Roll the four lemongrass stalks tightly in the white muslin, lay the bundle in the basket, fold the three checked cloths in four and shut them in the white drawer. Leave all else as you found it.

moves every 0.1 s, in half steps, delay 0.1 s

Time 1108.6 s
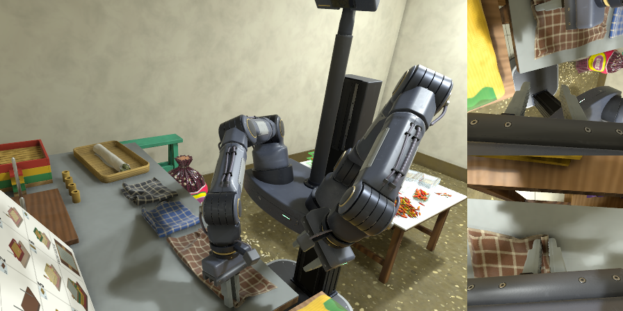C523 R509651388516598485428501430010e507577474 L546619394476585547461447575045e600528421

hold
hold
R500490504 L494500499502496500500
R499478506500498496500 L486502497504492502500
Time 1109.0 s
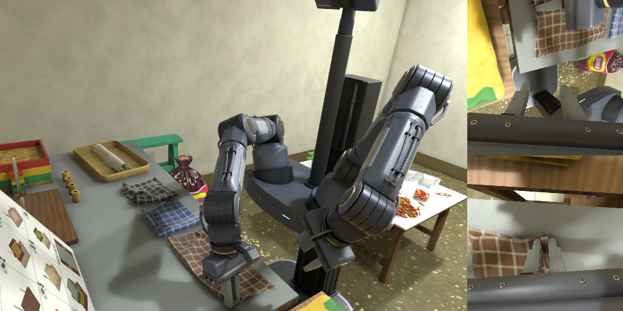C523 R509651388516597484428501430010e507576474 L546619394475585547461447575045e600528421

R497464506501498492500 L476506494505488509500
R497458510501498488500 L472508493507490515500
R497454514501498484500 L469510489504496522500
R497456516502498482500 L469512487501504528500
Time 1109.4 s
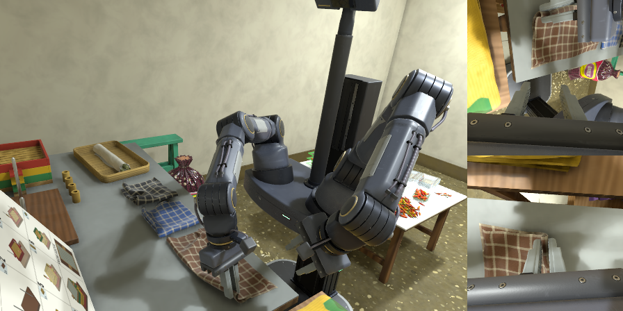C523 R509644390523596485430506429010e506575475 L541621393466580549460441570045e599530418

R495460516500496482500 L471512491499510528500
R497462516500496482500 L470512493498514526500
R496464518500496482500 L472510495494516526500
R498468518497496484500 L474508496494516524500
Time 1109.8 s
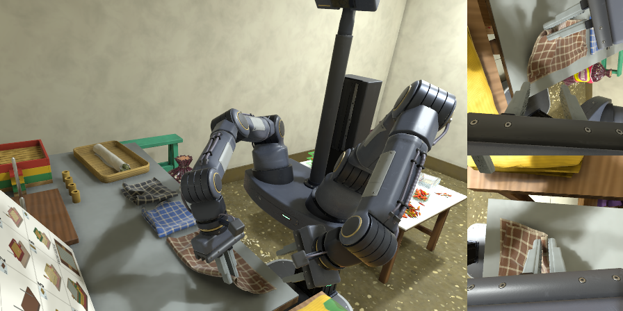C523 R508636392535593486432515428010e502574477 L535624390455573552478435573045e599535413

R499476516497498488500 L482506498494512518500
R499484512499498492500 L488504501497508510500
L496500502497504506500
hold
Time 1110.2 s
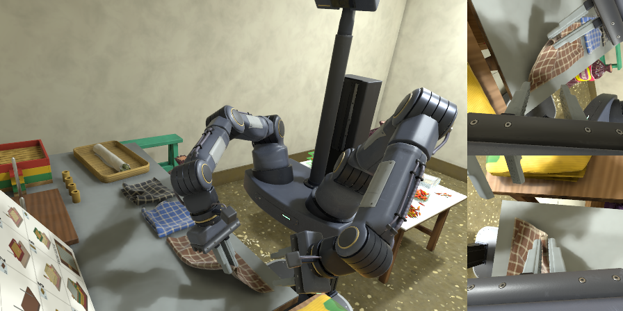C523 R508632394543589486435520426010e498573480 L531625389452570553491436576045e598538409

R502498502
L500498504
R500498504 L500500504
R499494510498500500500 L495502506502496504500
R497488516 L493504507503492508500
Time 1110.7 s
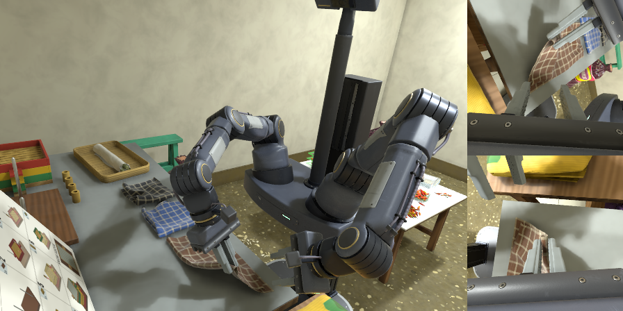C523 R508632394543589486435520426010e498573479 L531625389451569553492436576045e598538409

R494480522496500498500 L489508511507490513500
R494476524494500495500 L487512513508488517500
R494474526494500495500 L485512513508486519500
R494476526494500495500 L485512513508484519500
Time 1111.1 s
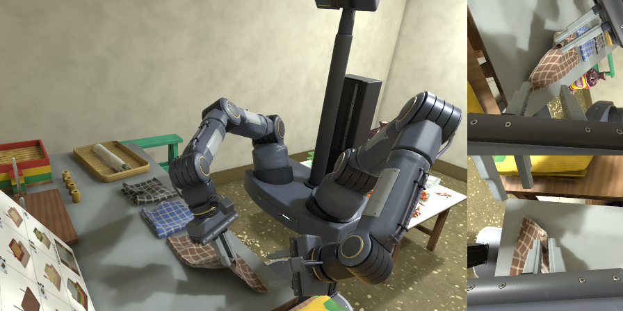C523 R506628398544588484436519426010e494567484 L529627391442562552493432573045e600540407

R494482522 L489508511507488515500
R497488516498500498500 L493504507503492508500
R499492508
R500496504
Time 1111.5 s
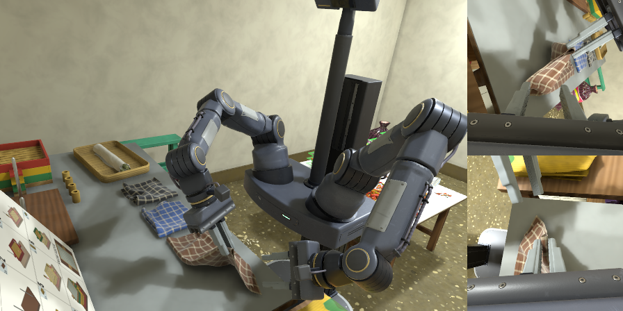C523 R505625401546587482436518425010e490563489 L526630393432553550494428569045e603542405

L500500502
hold
hold
hold
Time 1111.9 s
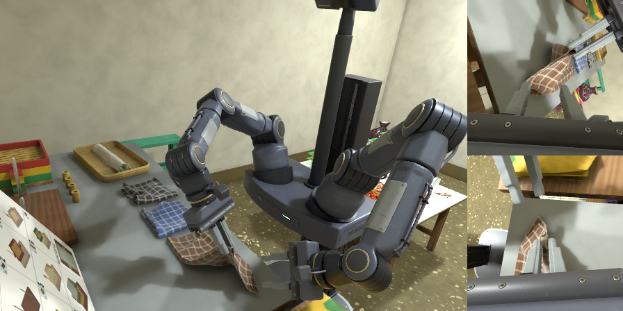C523 R505625402546587482436518425010e490563490 L526630393431553549494428569045e603542405

L496498504500508500500
L490498503498516500500
L482500502498524500500
L478500502498530500500
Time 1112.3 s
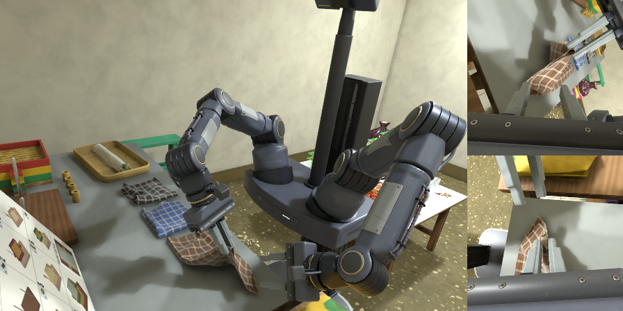C523 R505625402546587482436518425010e490563490 L525630393434554553497428570045e601544404

L476500502496532500500
L478500500496532502500
L478500502496532502500
L478500500496532500500
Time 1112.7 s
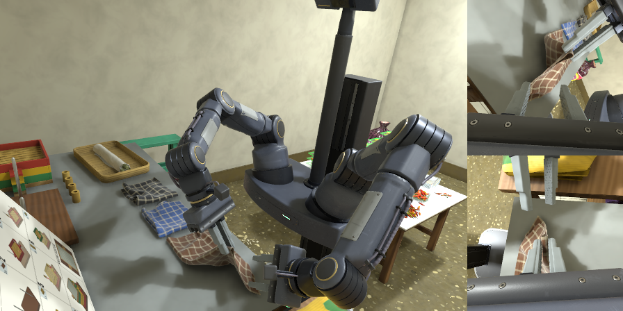C523 R505625402546587482436518425010e490563490 L520630392449555566515430570045e594549400

L478500500496532500500
L478502500496534500500
L478502502496532500500
L480502504498532500500
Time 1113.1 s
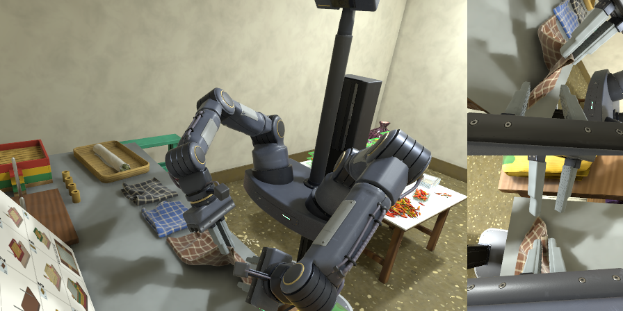C523 R505625402546587482436518425010e490563490 L515631392466557575532432566045e584557396

L483506510498524500500
L484512521498514500500
L487518529
L489520531
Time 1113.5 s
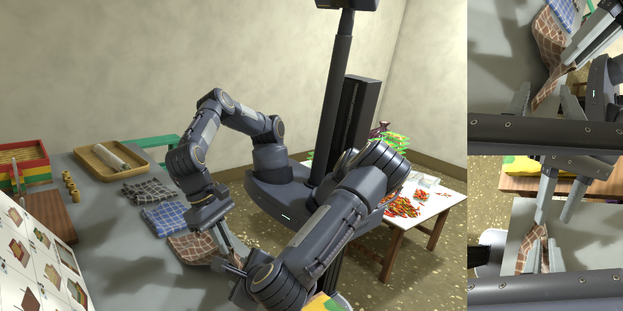C523 R505625402546587482436518425010e490563490 L511633394478558578541433561045e576562396

L494516526
L496510520
hold
L499500506
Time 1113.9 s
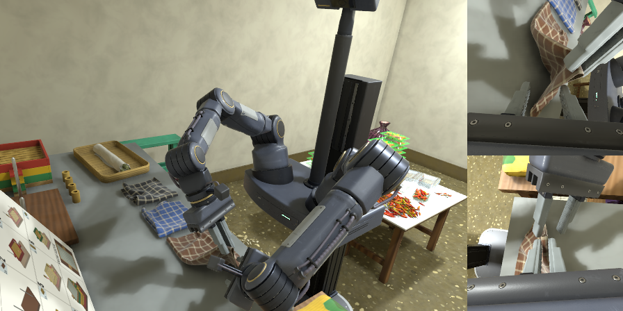C523 R505625402546587482436518425010e490563490 L510636398478558578541432561045e575562396

hold
hold
L503498506
L507498513
L508498519
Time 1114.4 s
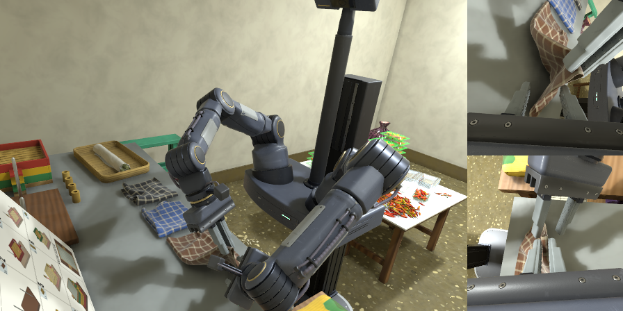C523 R505625402546587482436518425010e490563490 L510637399478558578541432561045e575562396

L506500523
L502506524
L498510524
L498510518
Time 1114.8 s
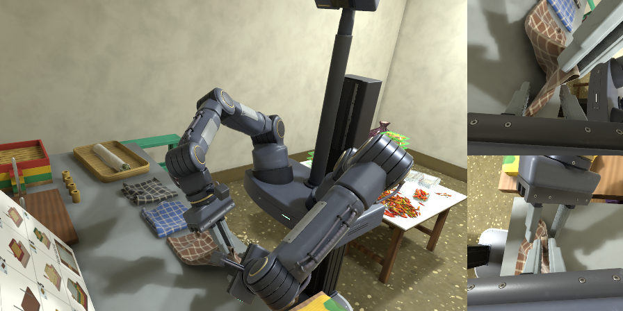C523 R505625402546587482436518425010e490563490 L511638403478558578541432561045e577560397

L499506512
hold
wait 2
L500498504500500500492
hold
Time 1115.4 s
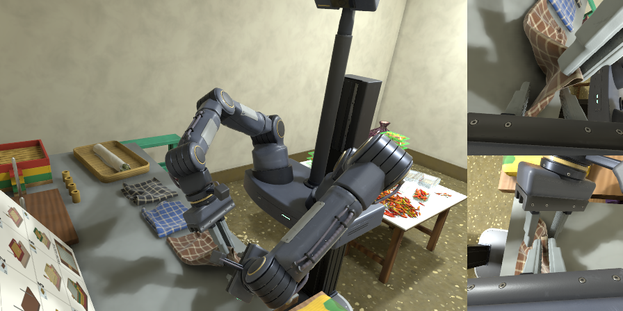C523 R505625402546587482436518425010e490563490 L511639405478558578541432561045e576560397

hold
L502498502500500500492
L502498502500500500492
L502498502500500500492
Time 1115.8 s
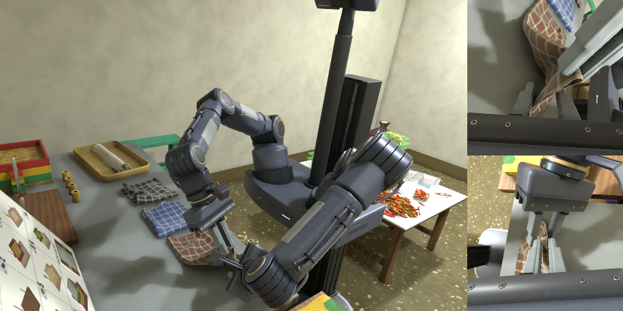C523 R505625402546587482436518425010e490563490 L511639405478558579541432561029e576560397

L500498502500500500492
L500498502500500500492
L500500502498500500492
L500500502498500500493
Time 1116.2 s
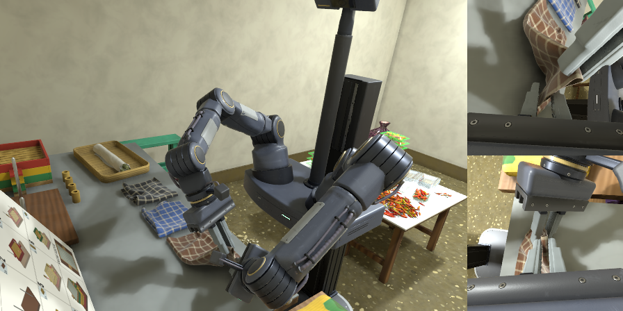C523 R505625402546587482436518425010e490563490 L511639405478558579541432561013e576560397

L500498502500500500495
L502498502500500500496
L502498504500500500497
hold
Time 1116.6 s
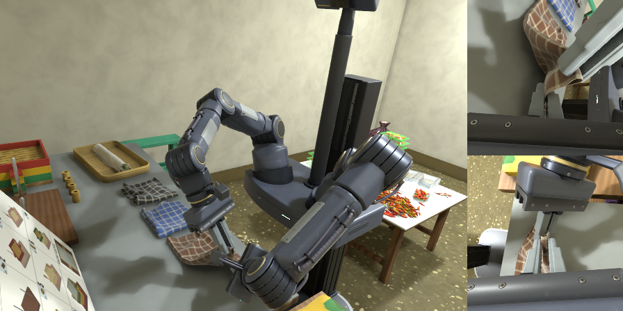C523 R505625402546587482436518425010e490563490 L511639405478558578541432561002e576560397

hold
L500498502500500500497
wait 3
R500496504498500500518
hold
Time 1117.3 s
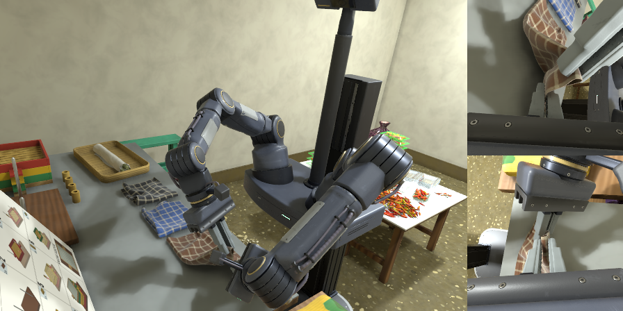C523 R505625402546587482436518425010e490563490 L511639405478558579541432561002e576560397

hold
R502498502500500500500
hold
hold
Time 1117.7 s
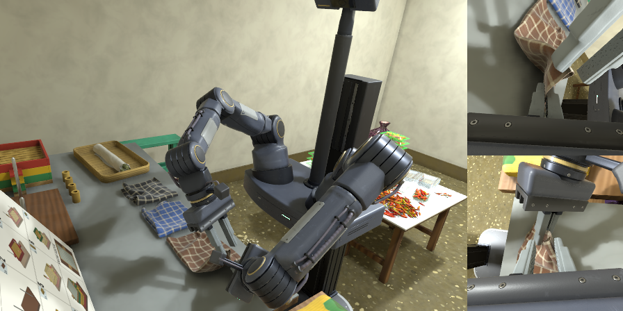C523 R505624402546587481436518425028e490562490 L511639405478558579541432561002e576560397

hold
hold
R489480509502502504500
R476460518503502510500
R464448537505504514500
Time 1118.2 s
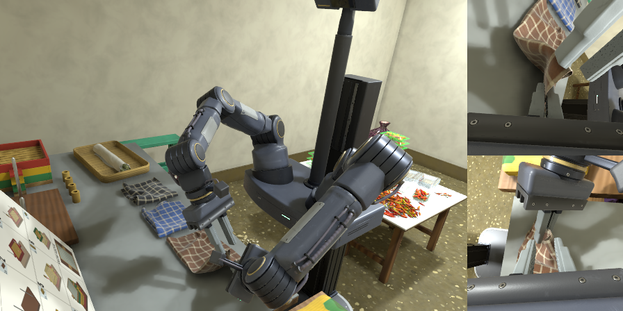C523 R504622402545588481435517426028e490562490 L511639405478558579541432561002e576560397

R459448556506506517500
R455458576508506519500e489444559
R454470590510506519500
R455476596512506519500
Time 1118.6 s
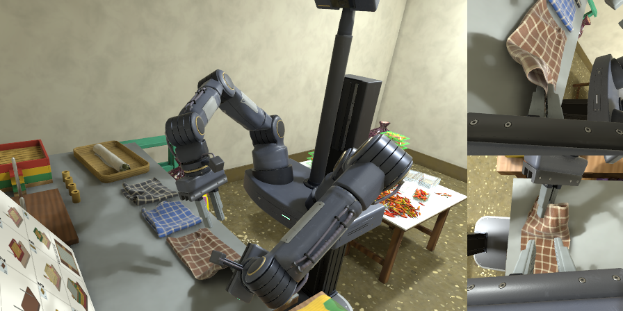C523 R495613415532593484431512429028e489551499 L511639405478558579541432561002e576560397

R455476596510506519500
R457478594510506519500 L502498502499498494500
R457480598510506517500 L500496504499494488500
R459484597511506515500 L499494506498488480500
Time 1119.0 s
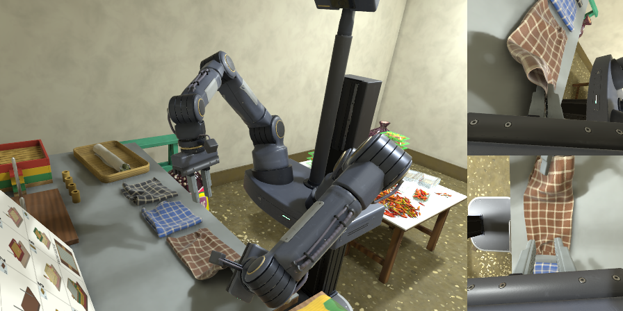C523 R485609434519598490426508433028e489539514 L511639405479559578538431562002e576560397

R459490597509504513500 L499492506498486474500
R461498599505504511500 L502490504497484472500
R465502597503504506500 L500492504499484472500
R463502601505502507500 L501492506499484472500
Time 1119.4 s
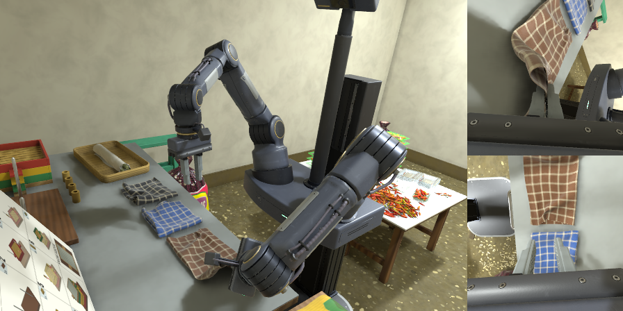C523 R477607454510599494423504436028e491531529 L511637406482563575519427566002e574556399

R463504599505502509500 L499492506499484472500
R465504599505502509500 L501490506497484472500
R465504599503504506500 L501490506499486472500
R463504597503504506500 L501492506499486472500
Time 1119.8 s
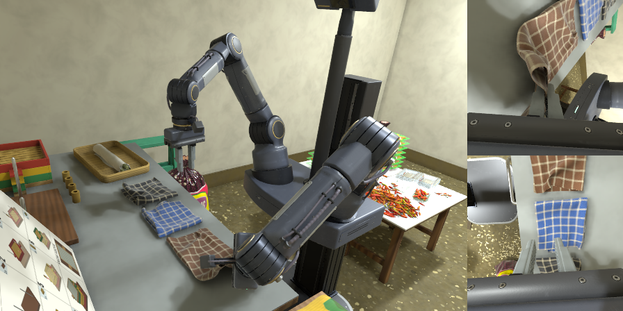C523 R469608474505600497422502438028e494526544 L511636407487567573496426567002e571553403

R463504595505504507500 L501492506499486472500
R463504597503502506500 L501492506497484472500
R463504597 L501490506499484472500
R463506599502500502500 L501490506499484472500
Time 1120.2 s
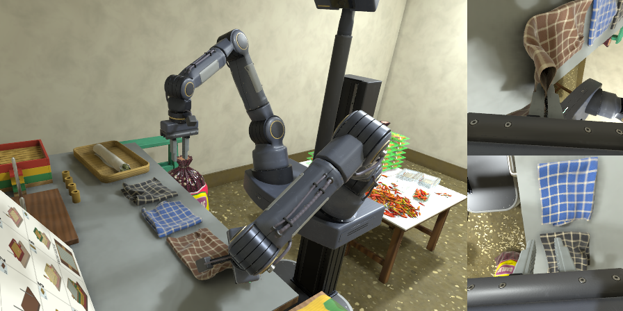C523 R461609494501600499420500440028e499523555 L511635408493570571474430567002e568551405

R463506595 L499490506497486472500
R463506591 L499488508492488473500
R466506585 L497484512488490475500
R474504564 L494478518482494478500
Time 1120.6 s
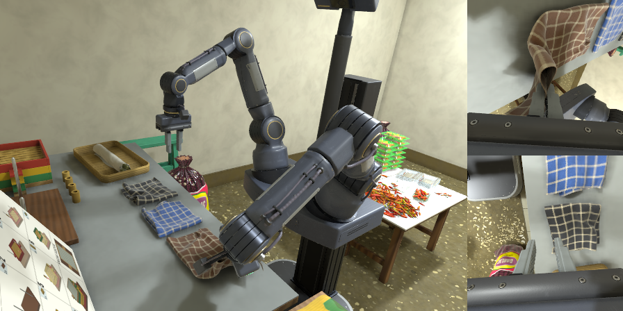C523 R453611514500600500420500440028e504521564 L510632409501573568454440565002e564549409

R484502543 L490474521478498480500
R492500521 L486474523474500481500
L486478523474500481500
L484480525474500481500
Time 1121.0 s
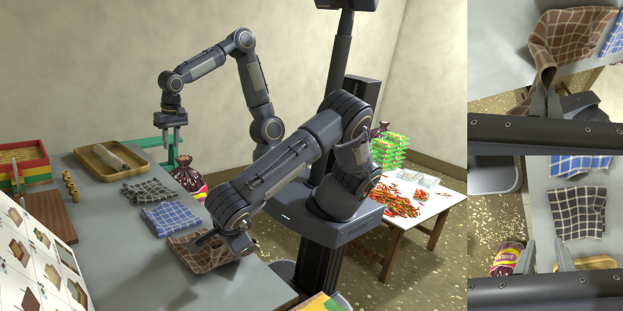C523 R450612521500600500420500439028e506521566 L508628413511583555445459573002e561543416

L482484524474500481500
L480488526474500480500
L475490528474500480500
L475494530476500482500
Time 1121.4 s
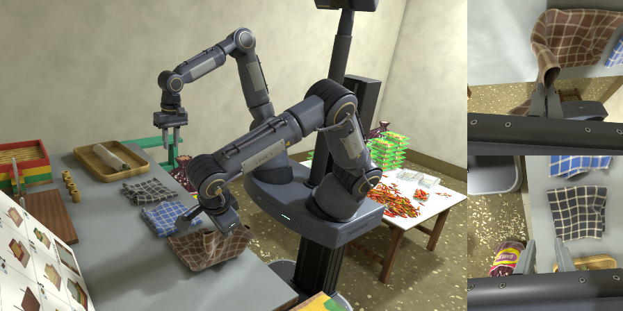C523 R450612521500600500420500440028e506521566 L503625419523589539441481578002e555540425

L473498532476500482500
L473502534476500482500
L471506533477500484500
L469508533477500484500
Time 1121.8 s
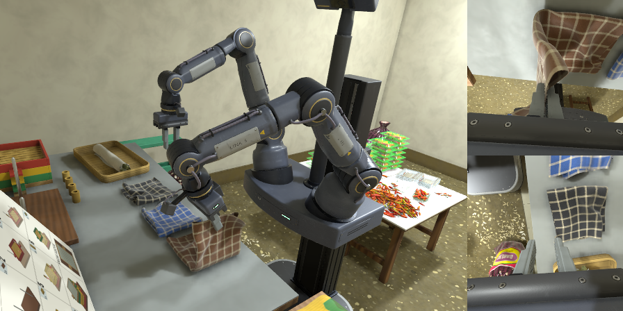C523 R450612521500600500420500440028e506521566 L497625425535591523439503579002e546541434

L471508531479500484500
L478506526485502489500
L486504517491500493500
hold
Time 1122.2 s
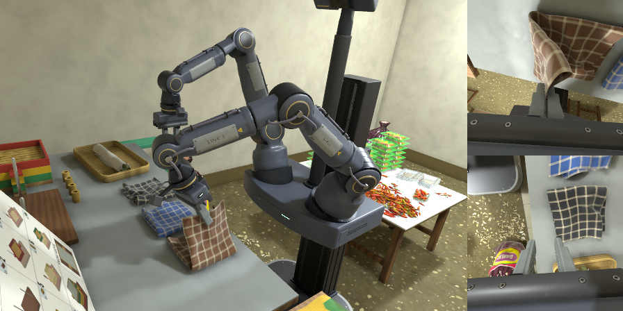C523 R450612521500600500420500440028e506521566 L491626431544589511441519578002e537546443

L502500502498500500500
hold
hold
hold
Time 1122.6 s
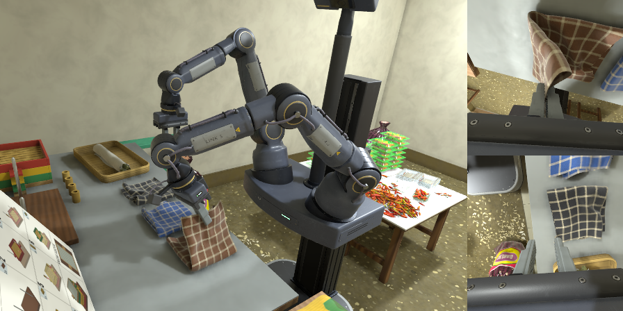C523 R450612521500600500420500440028e506521566 L491626431545589510441521578002e536547444

hold
L502500498
R504500498 L504500496
L504500496
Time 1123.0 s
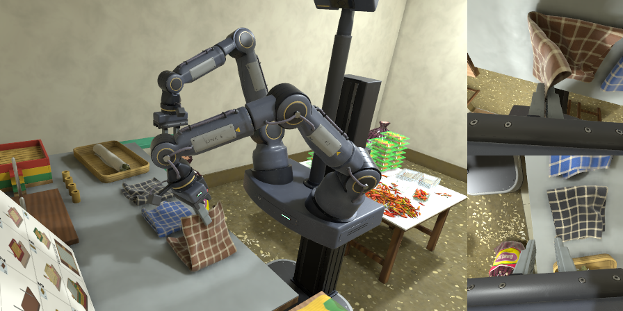C523 R450612521500600500420500440028e506521566 L491627431545589510441521578002e536547444

R504498498
hold
hold
hold
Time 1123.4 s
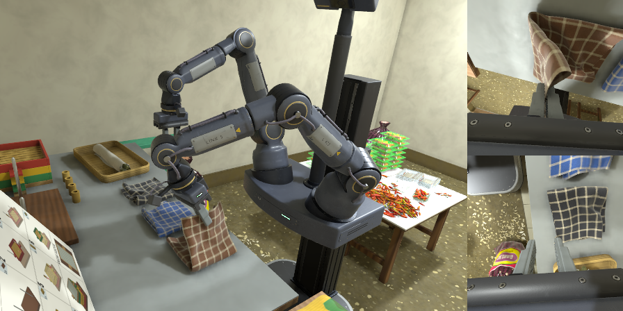C523 R450612521500600500420500440028e506521566 L491627431545589510441521578002e536547444

hold
hold
L497504506496500498500
L491512511490500495500
L484520521485502493500
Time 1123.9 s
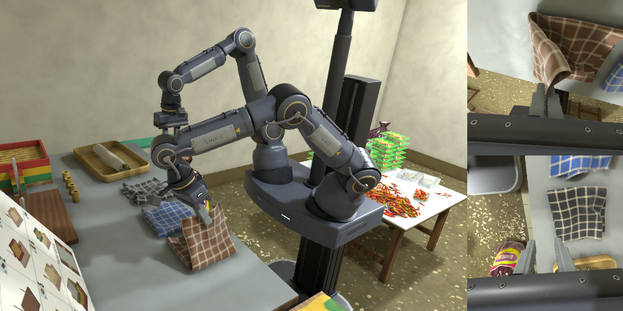C523 R450612521500600500420500440028e506521566 L491627431545589510441522578002e535547444

L480522524481502492500
L480526526479502492500
L480526524479502492500
L480530524481502492500
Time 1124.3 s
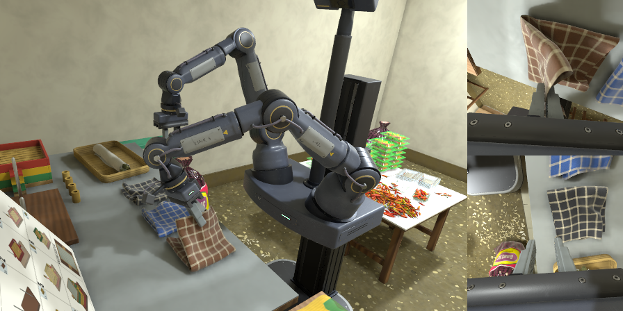C523 R450612521500600500420500440028e506521566 L486632436550586498443535575002e529553451

L480530524481502492500
L482532522481502490500
L484532521481502490500
L486534517481502490500
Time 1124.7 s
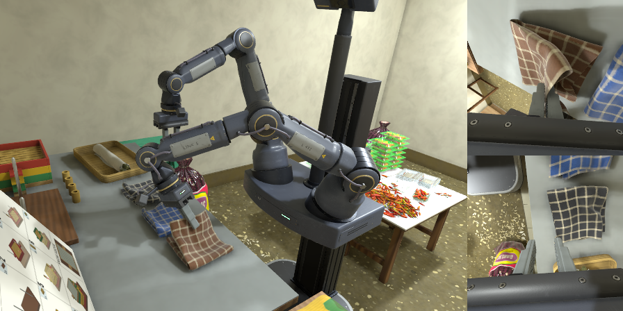C523 R450612521500600500420500440028e506521566 L482638441556582485447549570002e522563459

R502498498 L489534513483502490500
L493528509489500493500
L498518504492500495500
L500508502
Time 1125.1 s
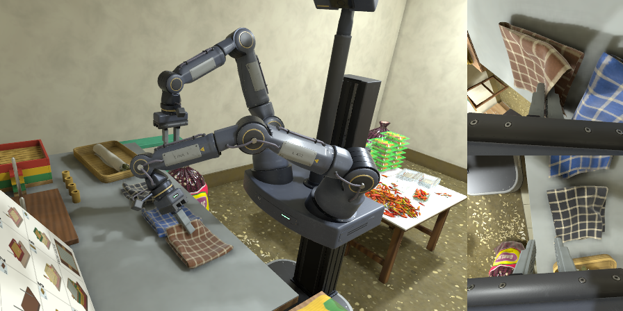C523 R450612521500600500420500440028e506521566 L479645444561575476452560564002e517575465

L502502500
hold
hold
hold
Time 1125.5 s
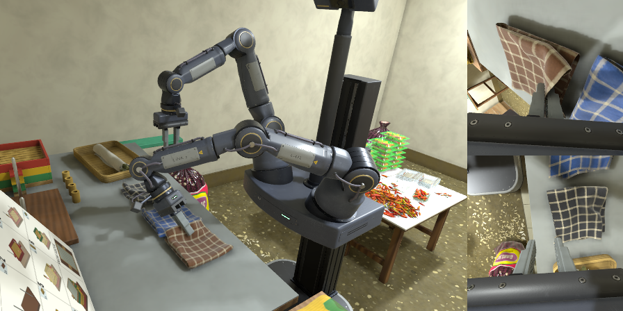C523 R450612521500600500420500440028e506521566 L478646444562574474452561563002e516577465

hold
L504498500500500500514
hold
hold
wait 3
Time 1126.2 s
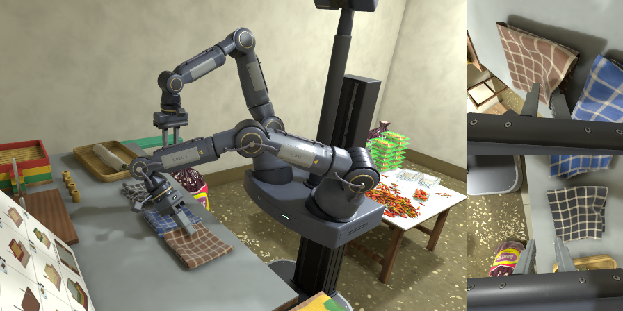C523 R450612521500600500420500440028e506521566 L479646444562574474452561563016e516577465

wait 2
L491492509499504508500
L480484520501510516500
L478478526502512522500
L480476524502510522500
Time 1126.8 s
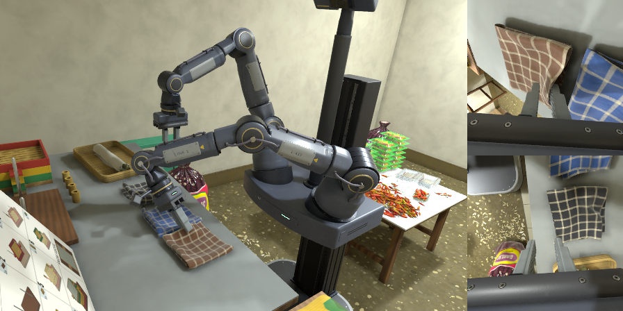C523 R450612521500600500420500440028e506521566 L476645447555578472451558565016e517574467

L484472521502508520500
L488468517504508520500
L497466510508506519500
L503466506510504517500
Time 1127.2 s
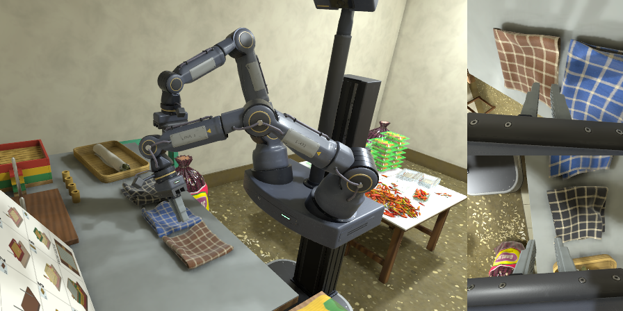C523 R450612521500600500420500440028e506521566 L472639451541586471447549569016e521563470

L506464503510504517500
L508462503510504517500
L508462501510502517500
L510464501511504515500
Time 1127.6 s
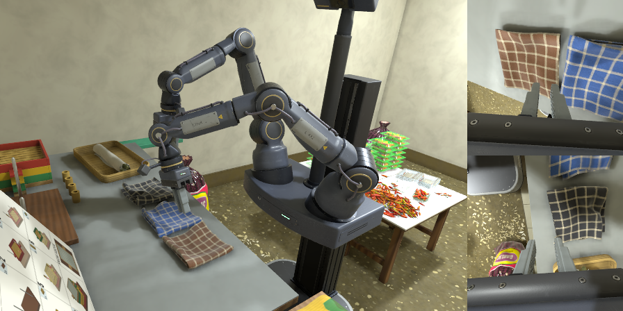C523 R450612521500600500420500440028e506521566 L473632451529593476444537574016e528550468

L520468502511516511500
L528474501511528509500
L534478499511534507500
L534480499511534507500
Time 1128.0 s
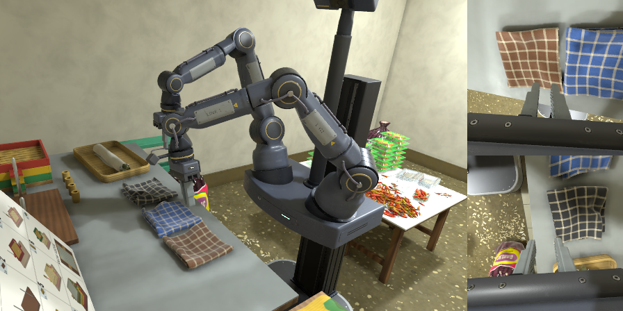C523 R450612521500600500420500440028e506521566 L477626452519596481452526584016e537540464

L536480501511536507500
L534480501511534507500
L534480501511534507500
L534480499511534507500
